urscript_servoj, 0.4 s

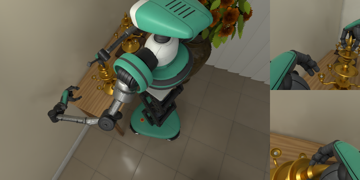R joints 68 -7 -90 87 32 -101 103, 390 164 1064, 0 0 -100, 97 -23 0, 24, tips 15 26 124, 23 64 125, 6 65 125, -10 42 56, -22 42 51. L joints -4 40 30 73 107 -96 -46, 349 423 1055, -9 -74 -67, -85 41 -34, 43, tips 15 -17 124, 24 -76 126, 7 -75 126, -10 -40 66, -21 -39 60. Torso joints 442. Base. Camera -317 461 2022, 36 -28 -89, -74 -67 -9
servoj([1.1938, -0.1178, -1.5701, 1.5186, 0.5654, -1.7616, 1.7946]) # right
rq_move(191) # right
set_thumb([0.015, 0.026, 0.124]) # right
set_index([0.023, 0.064, 0.125]) # right
set_middle([0.006, 0.065, 0.125]) # right
set_ring([-0.010, 0.042, 0.056]) # right
set_little([-0.022, 0.042, 0.051]) # right
servoj([-0.0671, 0.7055, 0.5215, 1.2798, 1.8715, -1.6768, -0.7951]) # left
rq_move(140) # left
set_thumb([0.015, -0.017, 0.124]) # left
set_index([0.024, -0.076, 0.126]) # left
set_middle([0.007, -0.075, 0.126]) # left
set_ring([-0.010, -0.040, 0.066]) # left
set_little([-0.021, -0.039, 0.060]) # left
set_torso([0.442])
set_base([0.000, 0.000, 0.0000])

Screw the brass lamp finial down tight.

servoj([1.1983, -0.1109, -1.5716, 1.5277, 0.5674, -1.7486, 1.7700]) # right
set_thumb([0.015, 0.024, 0.124]) # right
set_index([0.023, 0.065, 0.125]) # right
set_middle([0.006, 0.066, 0.125]) # right
set_ring([-0.011, 0.042, 0.057]) # right
set_little([-0.021, 0.042, 0.050]) # right
